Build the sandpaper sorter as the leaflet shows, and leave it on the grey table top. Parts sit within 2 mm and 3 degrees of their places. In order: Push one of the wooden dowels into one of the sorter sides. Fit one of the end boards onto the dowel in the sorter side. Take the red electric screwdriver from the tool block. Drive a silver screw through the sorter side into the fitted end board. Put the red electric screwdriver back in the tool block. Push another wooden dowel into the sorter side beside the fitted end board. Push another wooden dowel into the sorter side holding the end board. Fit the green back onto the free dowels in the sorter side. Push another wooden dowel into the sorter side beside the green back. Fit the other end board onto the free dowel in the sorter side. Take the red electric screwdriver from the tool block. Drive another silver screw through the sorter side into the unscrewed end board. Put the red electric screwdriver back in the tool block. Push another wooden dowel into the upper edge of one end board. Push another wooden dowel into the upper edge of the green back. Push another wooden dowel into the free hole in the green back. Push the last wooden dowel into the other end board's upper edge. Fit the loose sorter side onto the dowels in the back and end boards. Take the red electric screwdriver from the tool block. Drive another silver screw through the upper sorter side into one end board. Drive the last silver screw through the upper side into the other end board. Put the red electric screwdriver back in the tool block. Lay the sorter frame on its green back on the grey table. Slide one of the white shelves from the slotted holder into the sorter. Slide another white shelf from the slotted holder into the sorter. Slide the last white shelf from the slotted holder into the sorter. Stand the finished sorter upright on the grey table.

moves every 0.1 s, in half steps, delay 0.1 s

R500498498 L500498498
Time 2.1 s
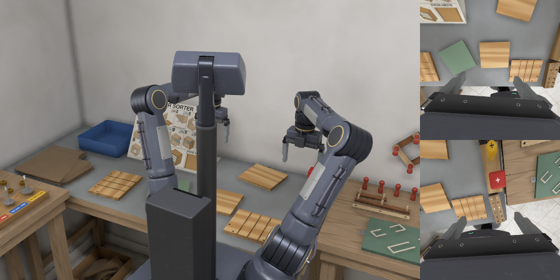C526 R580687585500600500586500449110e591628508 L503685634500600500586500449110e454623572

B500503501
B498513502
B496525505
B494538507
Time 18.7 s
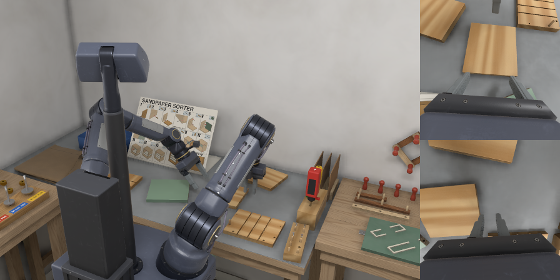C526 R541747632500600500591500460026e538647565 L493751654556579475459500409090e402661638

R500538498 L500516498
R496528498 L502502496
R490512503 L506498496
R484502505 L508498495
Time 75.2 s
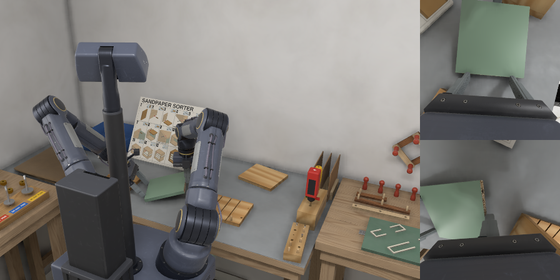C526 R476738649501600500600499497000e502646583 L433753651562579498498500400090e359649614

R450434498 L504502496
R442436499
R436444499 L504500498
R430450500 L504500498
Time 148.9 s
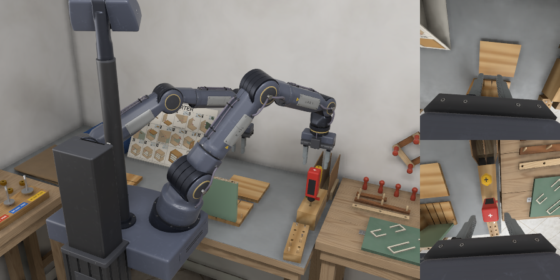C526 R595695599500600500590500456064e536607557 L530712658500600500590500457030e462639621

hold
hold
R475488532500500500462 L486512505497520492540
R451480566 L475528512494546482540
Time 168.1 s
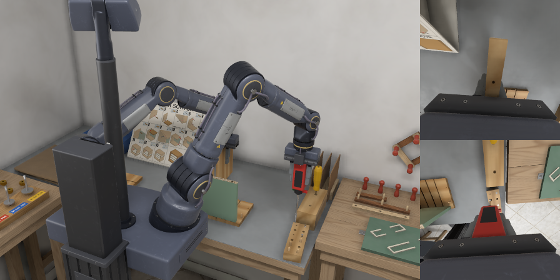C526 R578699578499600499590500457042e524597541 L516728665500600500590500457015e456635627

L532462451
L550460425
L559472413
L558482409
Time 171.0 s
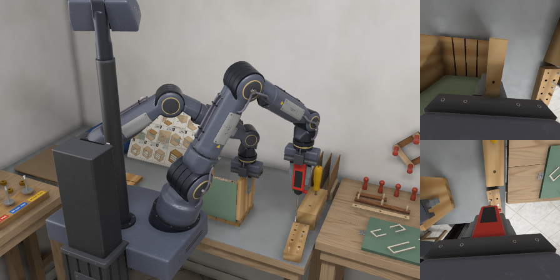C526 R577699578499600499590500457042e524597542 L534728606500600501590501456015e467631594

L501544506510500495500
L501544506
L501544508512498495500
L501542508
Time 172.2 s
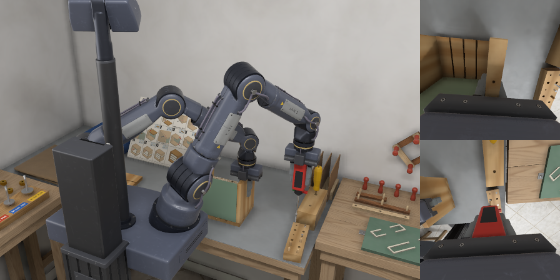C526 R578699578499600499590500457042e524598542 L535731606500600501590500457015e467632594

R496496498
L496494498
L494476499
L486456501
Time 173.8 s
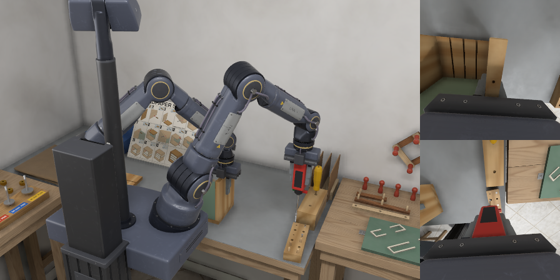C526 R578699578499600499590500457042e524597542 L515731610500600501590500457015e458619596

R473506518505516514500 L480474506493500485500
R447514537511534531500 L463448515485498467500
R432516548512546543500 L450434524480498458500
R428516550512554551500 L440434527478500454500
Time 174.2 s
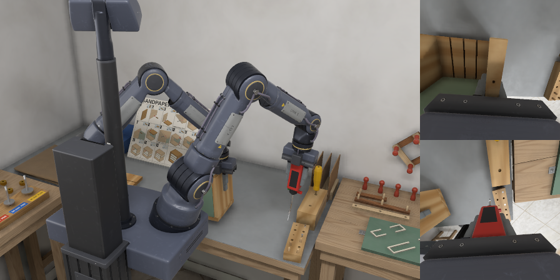C526 R571702583484599505581515444042e527599545 L510724612515599494589484458015e444608607

R430516550509554557500 L434438530478502452500
R436512546503550560500 L432448530478502456500e355488607
R443508539499544556500 L434458532480500460500e362506594
R453506532496538550500 L438470529483500463500e374522581
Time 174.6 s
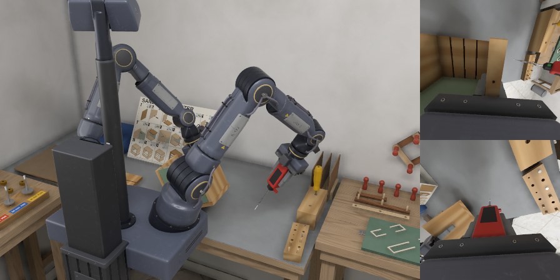C526 R557706593450584521541545420042e536606551 L497711618547585478577448464015e412604629

R456504530494534549500 L440476527485500467500e382534572
R458504530492530551500 L440482527485500467500e383544564
R458502528490526549500 L440486527485500469500e390548548
R454504530487526555500 L432492528485500465500e389556538
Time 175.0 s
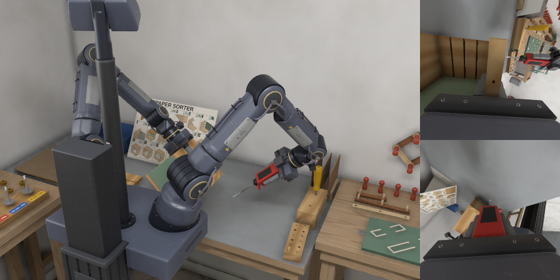C526 R548707600429562532503548412042e544614556 L485705624567567468561426472015e386613643

R447504537483526564500 L423496533482500459500e386566532
R441504541480524570500 L417502535482500457500e386580526
R437504541478520572500 L417510537482500457500e397592521
R435504542478514568500 L421518535482500457500e415596517
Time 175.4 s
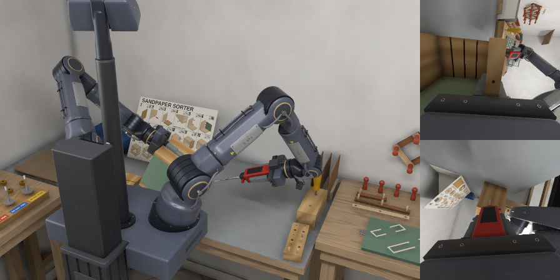C526 R536709608413529540467528410042e553628563 L468704632584537461534407485015e361630648

R431502542479508562500 L424524533482500459500e429598514
R435500538486504543500 L436524526485500465500
R446498527494500521500 L451522518488500473500
R463498515 L471516509493500485500
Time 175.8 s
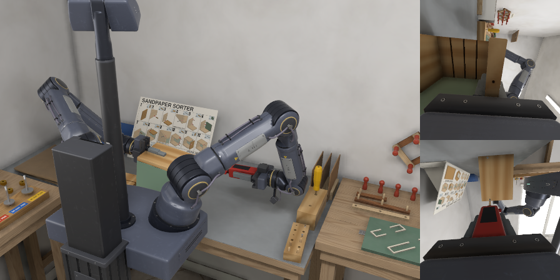C526 R523709617410499544456500410042e556637570 L454709639591506458505400498015e348649651

R484498505500500500500 L486508501497500494500
hold
hold
hold
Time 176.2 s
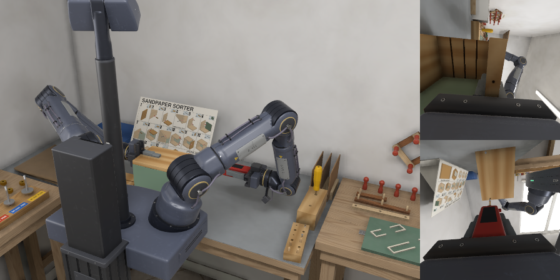C526 R519709619410499543457500410042e555637571 L451710640591500459500400500015e347652651

R498498498
R496498498 L498500498
R490494501
R482492506502498500500 L498498498
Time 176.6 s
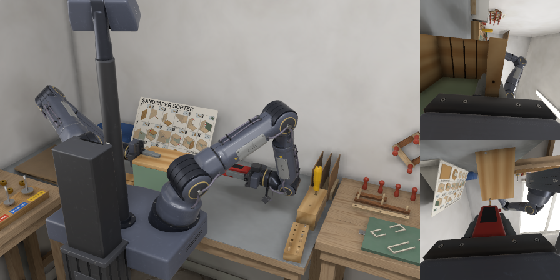C526 R519709619410499543457500410042e555637571 L451710640591500459500400500015e347652651

R477494510
R477496510
R477498508
R477498508 L500498498
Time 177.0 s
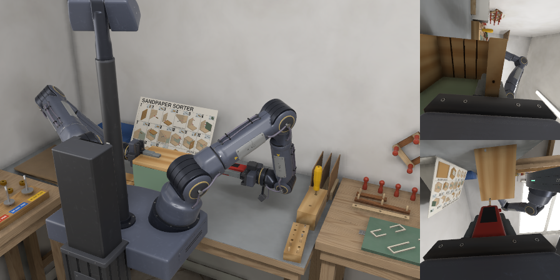C526 R515709621410498543457500409042e554636572 L451710640591500459500400500015e347651651

R479498508 L504498496
R482498506 L509498493
R482498506 L517498490
R477498508 L521498488
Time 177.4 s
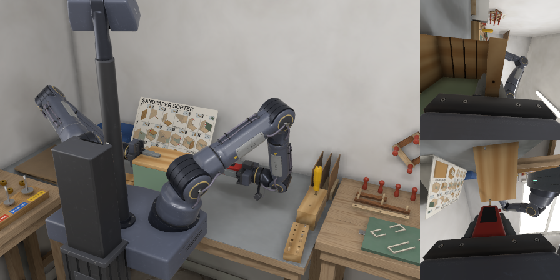C526 R512709622410498543457500410042e553636573 L451710640591500459500400500015e347652651

L521498486
hold
R474494506
R474494506500496502500
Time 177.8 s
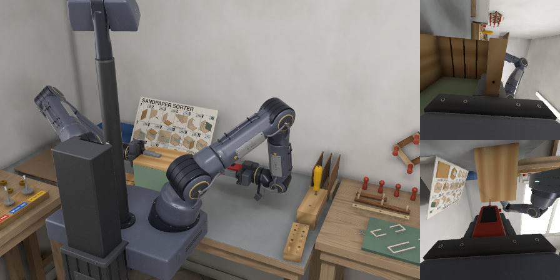C526 R512709623410499544456501410042e553636573 L452710640592500460500400500015e347652651

hold
hold
hold
hold
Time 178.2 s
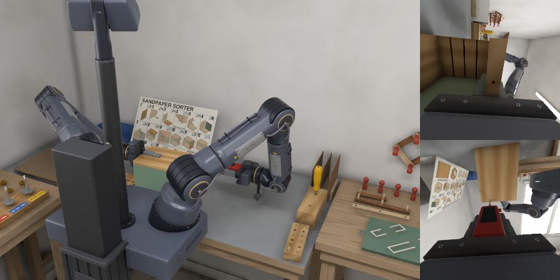C526 R512709623411500545455501411042e553635573 L452710640592500460500400501015e347652651

hold
hold
R472496506
R470494507
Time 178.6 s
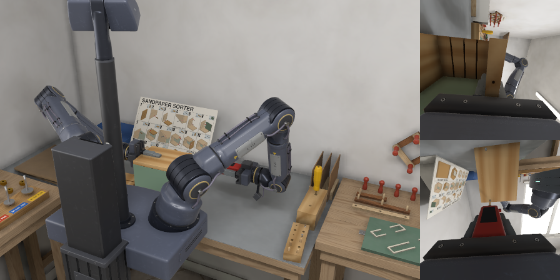C526 R511709623411500545455501411042e553635573 L452710640592500460500400501015e347652651

R468494507
R468494507
R467496509
hold
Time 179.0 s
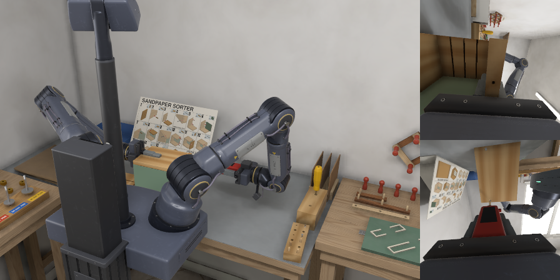C526 R511709623411500545455501411042e553635573 L452710640592500461500400501015e347652650

R466494507 L521496484
R466494507
hold
hold
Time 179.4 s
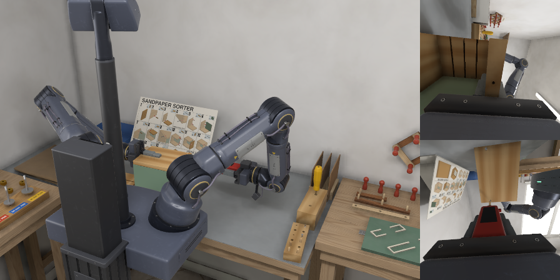C526 R510709624411500546454501411042e553635573 L452710640592500461500400501015e346652650

hold
hold
hold
hold
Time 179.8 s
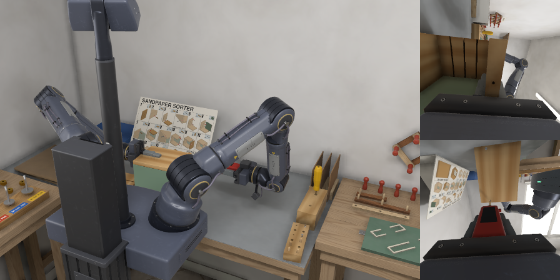C526 R510709624411500545455502411042e553635573 L452710640592500461500400501015e347652650

hold
hold
R470494505
R468494507
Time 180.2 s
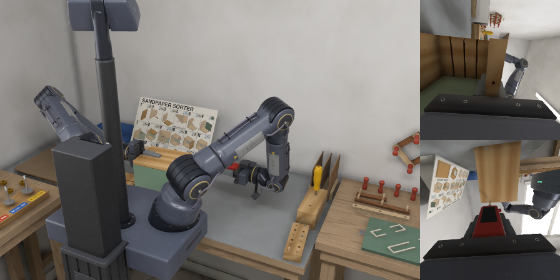C526 R510709624411500545455502411042e553635573 L452710640592500461501400501015e347652650

R466494507
R466494507
R466494507
R464494507
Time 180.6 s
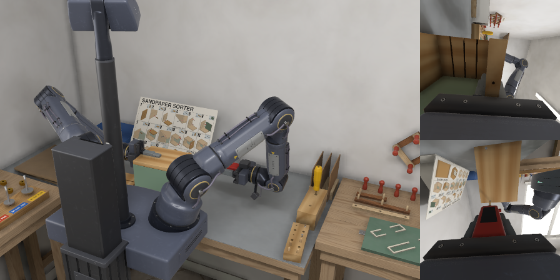C526 R509709624411500546454502411042e553635574 L452710640592500461500400501015e346652650

hold
R464494507
hold
R464494507
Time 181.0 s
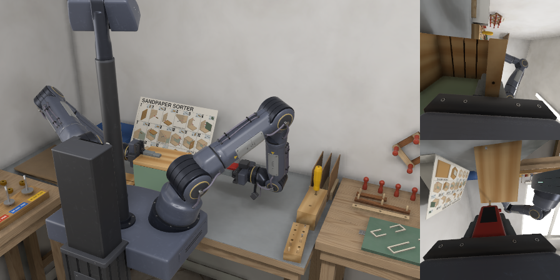C526 R509709624411500546454502411042e553635574 L452710640592500462500400501015e346652650

R464494507
R464494507
R464496507
R464496507
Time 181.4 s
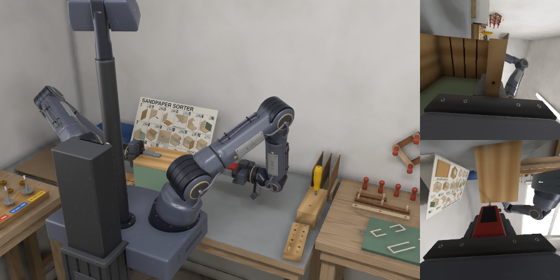C526 R509709624411499546454502411042e553635574 L452710640592500462500400500015e346652650

R464494507
R464494507
R462494507
hold
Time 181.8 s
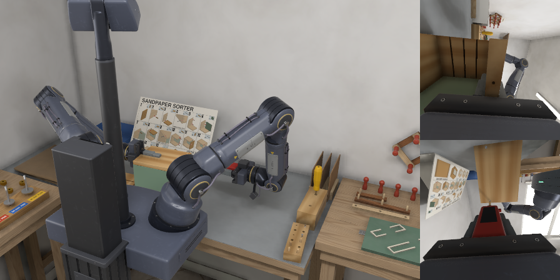C526 R508709625411500546454502411042e553635574 L452710640592500462500400500015e346652650

hold
hold
hold
R466496507
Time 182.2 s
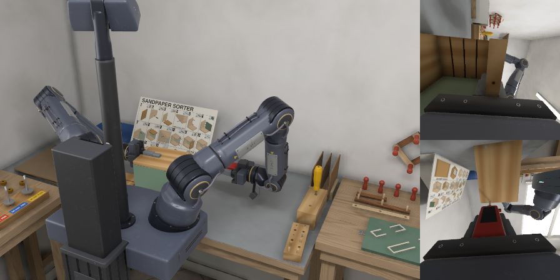C526 R508709625411500546454502411042e553635574 L451710640592500462500400500015e346652650

hold
hold
hold
R466494505
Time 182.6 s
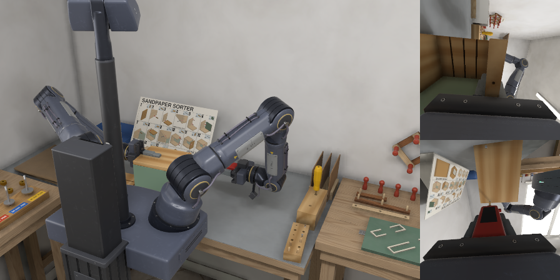C526 R508709625411499546454503411042e553635574 L452710640592500462500400500015e346652650

R464494505
hold
R464496507
hold
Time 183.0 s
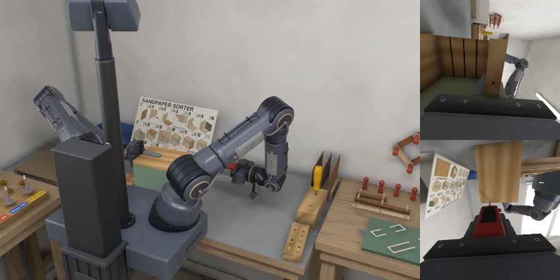C526 R508709625411500546454503411042e553635574 L451710640592500462500400500015e346652650

hold
R486496495 L509498487
R507496485 L499498492
R530494477496494502500 L498498496
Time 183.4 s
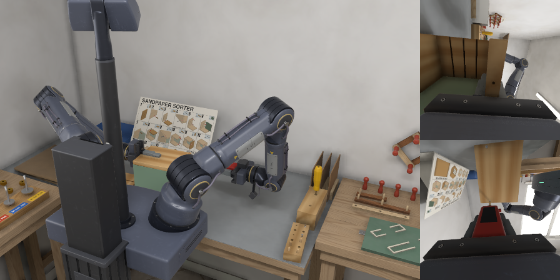C526 R508709624410499544456501410042e553635574 L451710640591500459500400500015e347652651

R556494471501496494500
R577490465510498473500
R593484466518496450500 L498494498
R594480468523490436500 L500476498500500502500
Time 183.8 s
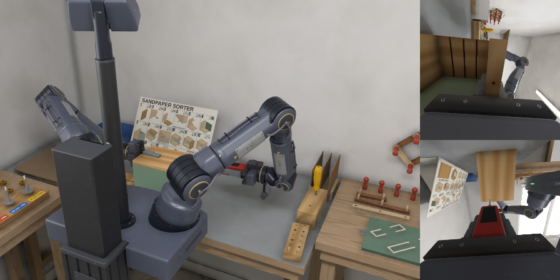C526 R521707618410510542459511409042e552629567 L451710640591500458500400500015e347651651

R588482470522486432500 L502452498498500504500
R586480473524480430500 L518432494491500515500
R584482473522476430500 L538428493486498525500
R580482475518472432500 L561440489485496535500
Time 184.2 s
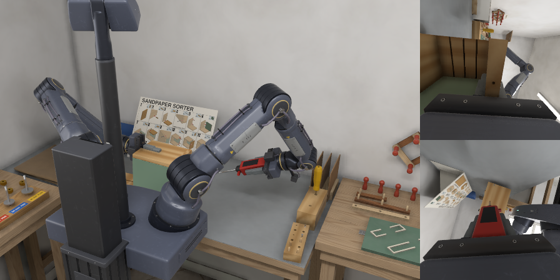C526 R540704613419547536484541410042e545616560 L454700640590509458511401503015e352634646

R580482475514468435500 L577458487483494542500
R580482475511462437500 L587476487482490546500
R582480475509458437500 L591488488480488548500
R582480475505456441500 L587500489480484550500
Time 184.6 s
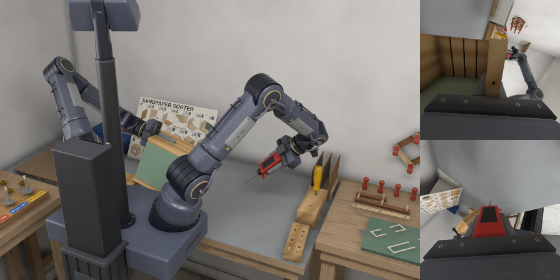C526 R558700607443579524530547417042e538609556 L471694637585535461543411516015e370617643

R582478475501454444500 L586506491481480554500
R586478473495454446500 L583508489483476554500
R588478472494454448500 L579510489486474551500
R590486472490456455500 L575514490488472549500
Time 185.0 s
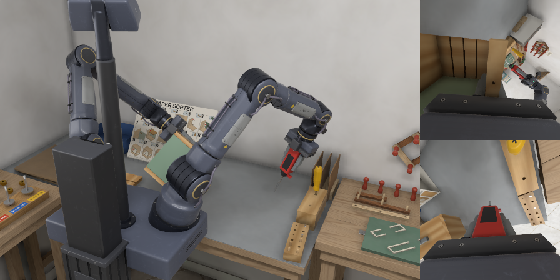C526 R577696602474596509571526435042e534605555 L490696635571562467570438534015e395606636

R588494472486458459500 L575516490488470549500
R565512480489470471500 L575520488490466549500
R529528489495486486500 L577524489492462549500
R506528496 L579528487496460549500
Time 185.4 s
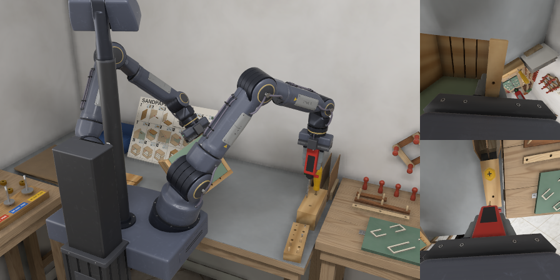C526 R594698597499600498590500456042e535607558 L509703634546586479577473558015e425603621

L575532488500460546500
L573538488502460544500
L569546490504462542500
R496496498 L563554491505464536500
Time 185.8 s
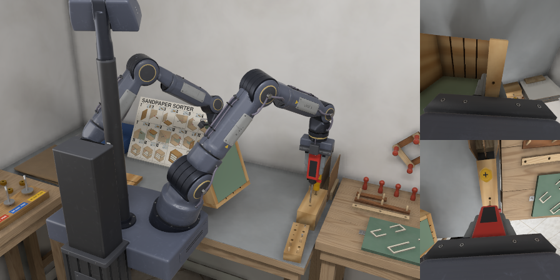C526 R594700597499600498590500456042e536608558 L524710632523597491564492576015e453616604

L557564491507466532500
L540564493506472526500
L518558496504480518500
L504544498499490510500
